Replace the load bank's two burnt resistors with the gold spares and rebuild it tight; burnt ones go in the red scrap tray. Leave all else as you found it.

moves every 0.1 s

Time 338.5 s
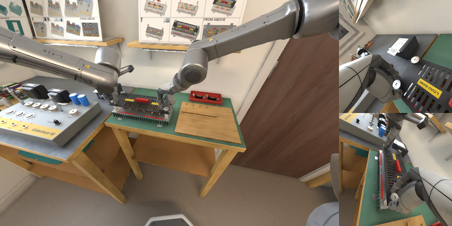C542 R497583350501600499428501569020t516534635i526570636m507571635r489544571e591495313 L430582366500600500581500442022t515469634i527432636m507430636r489457572e392495293 E495541

R500499498500507501500t501517494i498489497m500489497e490490498 L501500499499512500500t501485496i498508497m500508497e493501496
R500499498500520500500t502518494r500500497 L500500499499534500500t501485496i498509497r500500497
R499499497501533499500t501517494r500500497 L499499498500551499500t501488497i498507498r500500497e459514472
R498499498501542499500t501516495r500500497 L499499497500557499500t500488497i499507498r500500497
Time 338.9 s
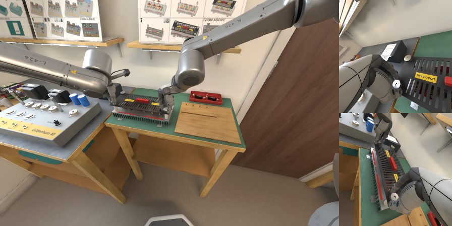C541 R497583350500600499447501585017t516535634i526568636m507569636r489544567e582487310 L430583367499600499552500414018t516466634i526432635m507432635r489457567e382498287 E495541

R499499498501547500500t501516495r500500497 L499500498500557499500t501486496i499508498r500500497e462517469
R499499498501549500500t501516495m499490496r500501497 L500500498500556499500t500487495r500499497
R499499498500550499500t501516495r500501497 L500500498500551499500t500487495r500499497
R500499499500550499500t501516495r500501497e445497498 L500500499500544499500t500487496m499508497r500499497e495500491
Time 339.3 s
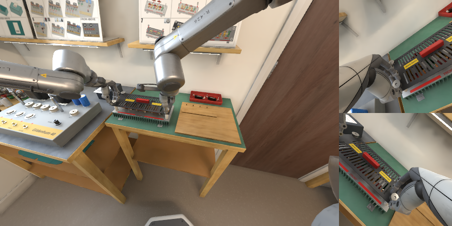C541 R496583350499600500503500600017t516535634i526567636m507570636r489544564e561480308 L430583366499600500485499401017t516465633i526432635m507431635r489456564e371503276 E495541

R502499499500551499500t501516495m500488495 L500500499500538499500t500488496
R502499498500551499500t501515495i499493498m500487495r500501498 L500500499500534499500t500487496m500507497r500499498
R501499498500551499500t501516495 L500500500500534500500t500488496i498509497
R501500498500550499500t500516495r500501499e465516508 L501500499500536500500t500487496r500498499
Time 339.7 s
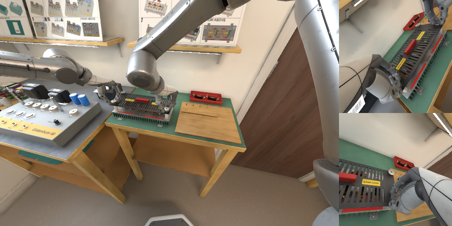C541 R496583351499600500568501573017t516535634i526566635m507570636r489545561e543481308 L429583367499600501436500423017t516466633i526432635m506432635r489455561e370505276 E495541

R501500497499550500500t500515495 L501500499499542500500t500487496
R501500497499550500500t500515495 L501499499499548499500t500487496
R500499499499539500500t500508498i498495499m500494498e484518511 L502499499499542499500t500494498i499505499m500503499e509527531
R500499499500521500500t500501500i500498500m500502501 L502498499499524499500t500501500i500501500m500501500r500501500
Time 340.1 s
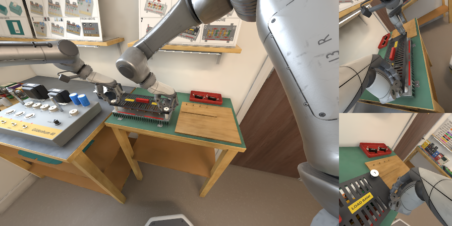C542 R496583351500600500600500508017t516535634i527569636m507569635r489546560e535488312 L429583367500600501402500478018t516466633i526432635m507432635r489453560e370517285 E495541

R501498498500496500500t500500499i500499500 L502497498499496500500i500499500m500499500
R501497497500471500500t500499500i500499499m500502500 L501497498499469500500
R501497497500456500500i499499499 L501497497499455500500t500501500i500499500m500499500e497472475
R501498498500450501500t500499500i499499499m500502500 L501497497500454500500i500499500m500499500
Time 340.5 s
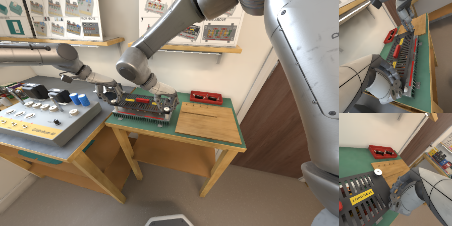C541 R497582350500600500594500535021t516533634i528571636m507572636r489546560e538484310 L429582367500600500413500450022t516467633i526429636m507429635r489454560e369511280 E495541

R501499499500449501500t499496500i499503499m500505500r500499501e527485492 L502498498501459500500t500502500m500499499
R501499500500449500500t499495500i499503499m500503500r500498505 L502499499501465500500t500501500i499499499e508477491
R501498499500449500500i498503499m500501499r500499506 L502499498500466500500e503491496
R501499499500449500500i499501500m500498499r500499506 L502500498500465500500i500499500r500500501
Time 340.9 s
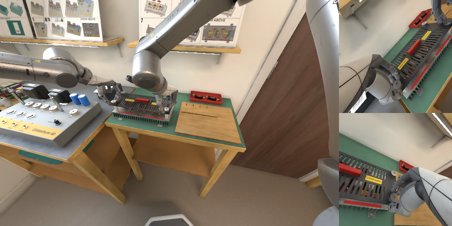C541 R496582350500600499548501588029t515529634i526574635m507575636r489544565e550479307 L429582367500600499450499413025t515469633i525428635m507428634r489454560e371502275 E495541

R502499499500449500500i500499500r500499506 L502500499501460500500
R502499499500449501500i500499500e554509505 L503499500501453500500
R502499499500450501500 L503499500501447500500i500501500
R502500499501451501500r500500501 L503499500501444501500e534486532
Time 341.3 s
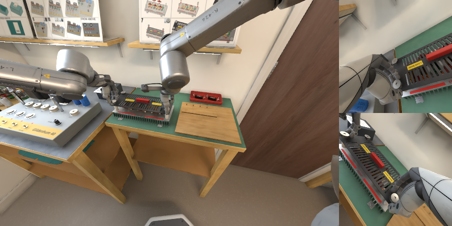C541 R496582350501600499479501598029t515528634i526573635m507574635r489543571e571482309 L430582366501600500513500401025t515469633i526427635m507428634r489454561e374501279 E495541

R503501500500455501500t501504500i500497500m500497500 L502500500500443501500t500499501i500503500m500502501r500502510
R503502500500459501500t501505500i500496500m500495500 L501500501500442501500t500498501i500505500m500503501e552483538
R502501500500470502500t501505500i500496500m499500500 L501500500500454502500i500505500m500504501
R501500500500485502500t501504500i500496500m500501500 L502499498499476502500i500505500m500505500
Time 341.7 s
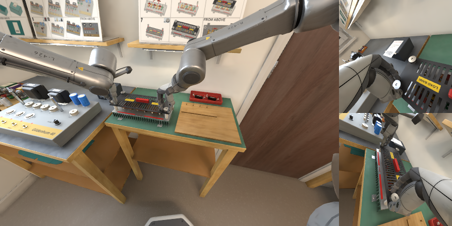C541 R496583350501600499433501574022t516532634i526570635m507571636r489543571e589493312 L430583367501600501574500432022t515468634i526431635m507430635r489456570e391495292 E495541

Rt500499500i500496500 L501499497499493501500t500501500i499500500m500503500
Rt500505498i499498499m500496499 Lt500494498i499504499m500504498
Rt501512496i499496498m500493498r500500497 L500500498t501487497i499507498m499507497r500500497
Rt502518494i499495498m500491497 Lt502483495i499510497m499509496
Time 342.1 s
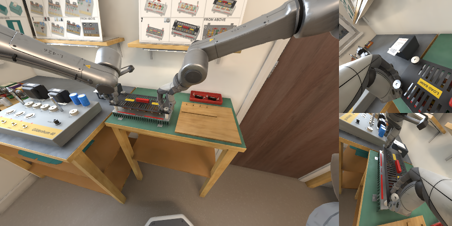C541 R497583350500600499428501569019t516533634i525568635m507570635r489543570e591495313 L430583367499600500581501442019t516467634i526432636m507432636r489456570e393494293 E495541

Rt501513496i499496499m500494498r500500497 L501499499499504500500t502481494i498511496m499510496r500500497
R500498499501504500500t501514496i499495499m500493498r500500497 L500499499499523500500t502480493i498512496m500511495r500500497
R500498499501508500500t501514496r500500497 L500499499500544499500t501480493r500500497e461512476
R499498499500511500500t501516495i499493498m499492497r500500497 L499499498500556499500t501480493r500499497
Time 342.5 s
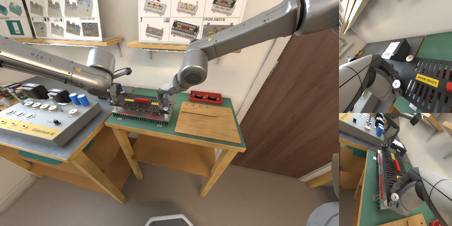C542 R496583350500600500430500572018t516535634i525568635m507570635r489544566e589492312 L430583366499600499567500426017t516465634i526433635m506432635r489456567e385496288 E495541

R500499500500512500500t501514496i499495498m499492497r500501497 L500500498500559499500t501480493r500499497e457518467
R501499500500512500500t501514496r500501497e483487496 L500500498500558499500t501480493r500499497
R501499500500512499500t501516495i499495499m500491497r500501497 L500500498500554499500t501480493r500499497
R501499500500513499500t501518494i499494498m500490496r500501498 L500500499500548499500t501480493i497512496e486511488
